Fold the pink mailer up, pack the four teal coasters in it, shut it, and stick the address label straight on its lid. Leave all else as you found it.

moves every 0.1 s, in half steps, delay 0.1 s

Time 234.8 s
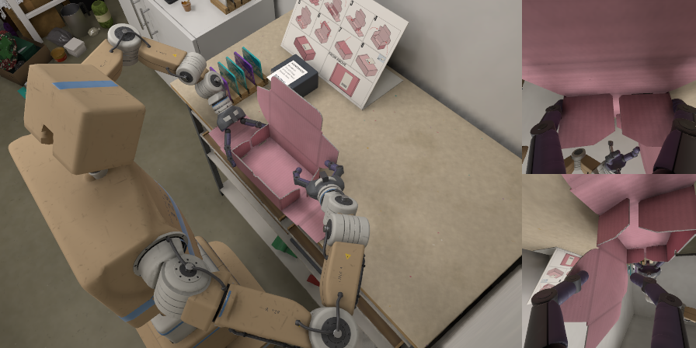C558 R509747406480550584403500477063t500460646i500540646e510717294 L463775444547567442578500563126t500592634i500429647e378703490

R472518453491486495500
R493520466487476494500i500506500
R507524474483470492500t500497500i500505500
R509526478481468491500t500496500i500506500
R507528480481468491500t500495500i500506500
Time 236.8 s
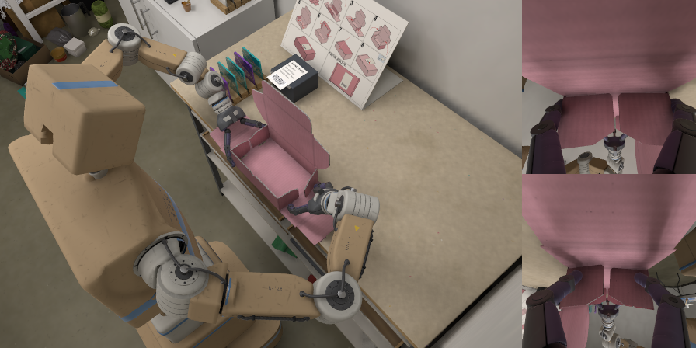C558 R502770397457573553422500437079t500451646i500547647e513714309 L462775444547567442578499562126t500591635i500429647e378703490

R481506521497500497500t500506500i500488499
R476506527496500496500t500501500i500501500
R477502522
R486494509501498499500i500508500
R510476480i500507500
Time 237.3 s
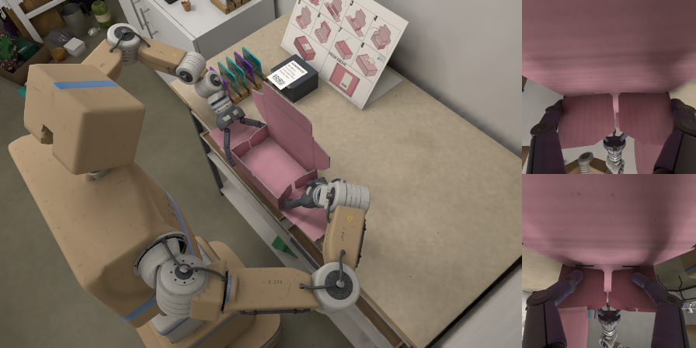C558 R499772402459576551422500438074t500452646i500543647e513715314 L462775444547567442578499562126t500591635i500429647e377703490

R529460459i500507500
R525468466
Ri500501500
Ri500498500
hold
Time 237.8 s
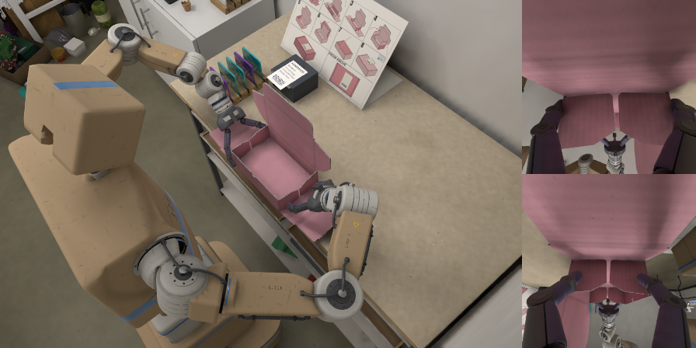C558 R503766397459575552422500438081t500452646i500550647e514711309 L462775444546567442579499562126t500591635i500429647e378703490

R497496495500502500500t500501500i500496500
R500492473507512504500t500504500i500493500
R502488450513524509500t500503500i500496500
R500488441518530510500t500505500i500491500
R495490442518532510500t500502500i500499500
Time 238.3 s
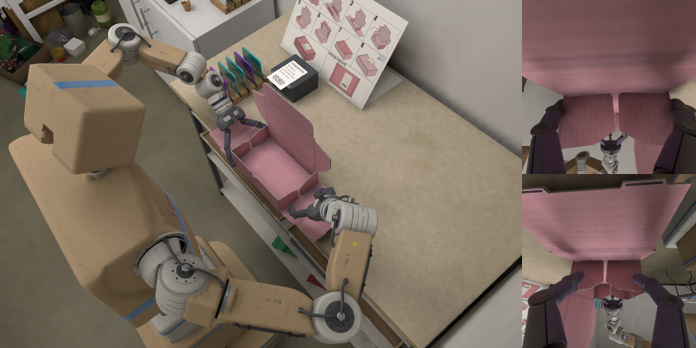C558 R504765390463570560415501447072t500455646i500544647e512713299 L462775444546567442579499562126t500591635i500429647e378703490

R493492448518532510500t500503500i500493500
R490494451519530512500t500501500i500499500
R488496457519530512500i500501500
R482498463519532509500t500501500i500501500
R477502469520532507500i500501500
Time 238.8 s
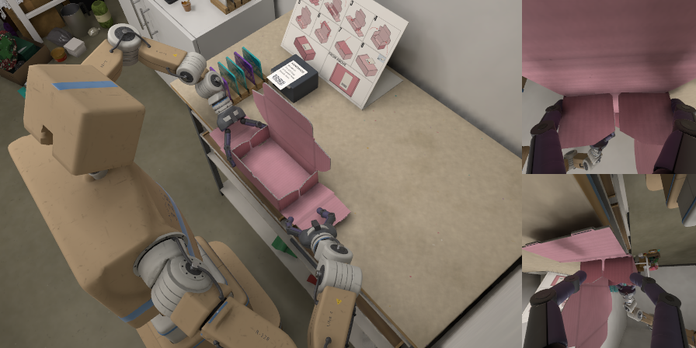C558 R502763378477557579404498473065t500458646i500540647e502713272 L462775444546567442579499562126t500591635i500429647e378703490

R470506470522532506500i500499500
R465512474522530506500t500504500i500493499
R462516474521530503500t500503500i500498500
R460520475521532503500t500505500i500494500
R460522475521534503500t500501500i500499500
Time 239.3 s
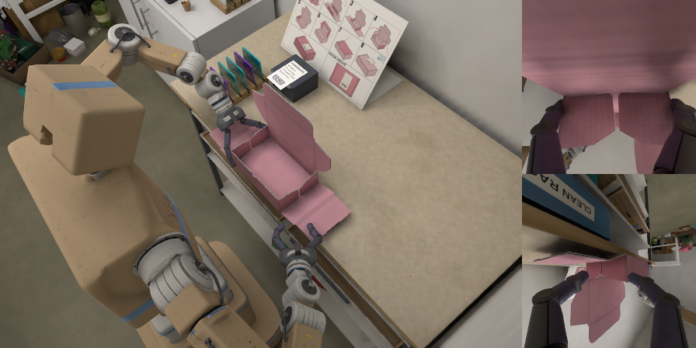C558 R495767371498541591400496500058t500462646i500536646e493708259 L462775444546567442579499562126t500591635i500429647e378703490

R464522481521534503500i500501500
R471520485521534503500t500501500i500501500
R481516491519534503500t500501500
R487510496517534505500i500499500e470576513
R492506503515534508500
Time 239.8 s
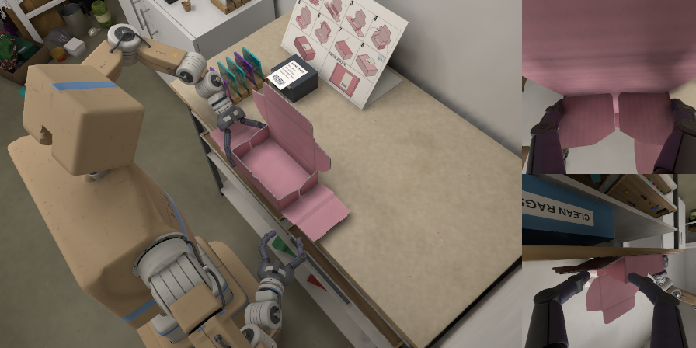C558 R488772367525526593405490528055t500464646i500536646e486721258 L462775444546567442579499562126t500591635i500429647e378703490

R495504509512534508500t500501500
R495504512510536509500
R495504514510536509500i500499500
R498502520509536511500
R500500524509536511500
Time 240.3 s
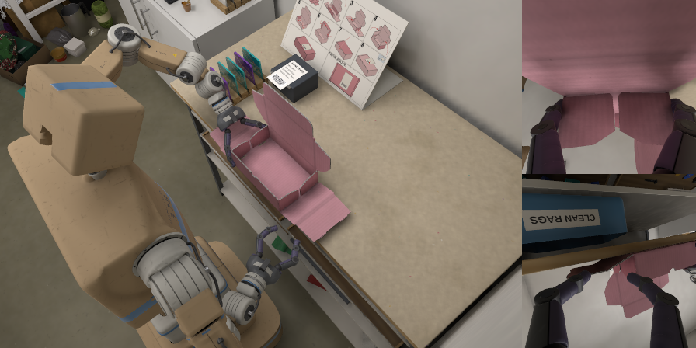C558 R488774369551520584419478554054t500464646i500535646e474741263 L462775444546567442579499562126t500591635i500429647e378703490

R503500530510536509500
R507500531509534508500e425570562
R517498529506522505500e450544547
R524498524e486520528
R528496523
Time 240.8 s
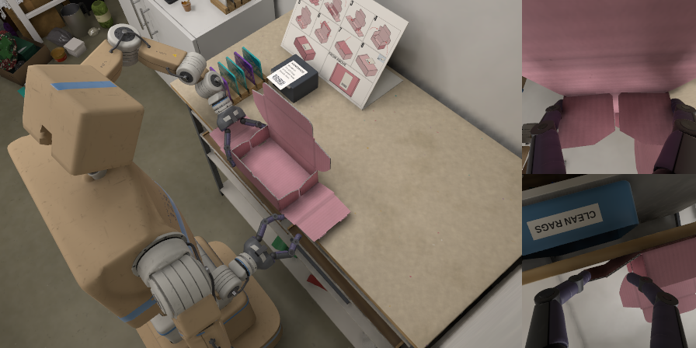C558 R491774376569519570437468571053t500465646i500534646e457759276 L462775444547567442579499562126t500591635i500429647e378703490

R528496520499500499500
R518494513491500489500
R504492504480500477500
R499490499477498471500
R497490500476498470500
